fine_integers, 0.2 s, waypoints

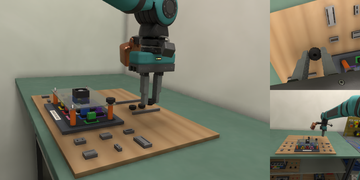R 588 273 102, 1 0 -100, -95 -31 -1, 24. Camera 411 -262 256, 24 94 -23, 97 -23 5
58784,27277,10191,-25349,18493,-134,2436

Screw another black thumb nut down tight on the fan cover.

51395,28276,11550,-29891,9776,-65,1394
